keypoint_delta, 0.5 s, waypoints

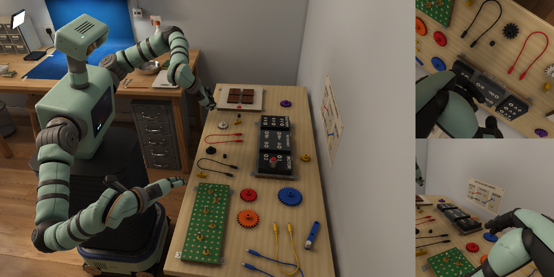R -155 653 565, 6 78 62, 92 -28 27, 81, tips 13 -10 103, 18 89 104, 3 90 105. L -14 648 1022, 56 41 72, -27 -73 63, 14, tips 14 -21 91, 14 -58 92, 5 -36 63. Base. Camera 907, -4 64 77, 100 6 0

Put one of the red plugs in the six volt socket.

R500500500 L491574524565439457544463477t500500500i500500500m500500500
